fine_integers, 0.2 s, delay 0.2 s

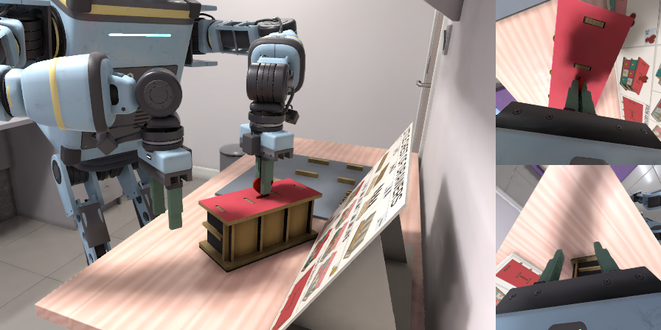R 529 -202 123, 3 0 -100, -98 18 -3, 57. L 566 5 127, 0 0 -100, 98 -18 1, 3. Base. Camera 1037 -540 426, -65 68 -33, 72 69 3
52871,-20159,12277,-19985,23984,-335,5709,56614,528,12701,24042,20140,28,329,0,0,0

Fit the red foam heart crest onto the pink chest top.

52957,-20167,12279,-19988,23983,-330,5709,56652,435,12601,24040,20142,30,1865,3,1,1
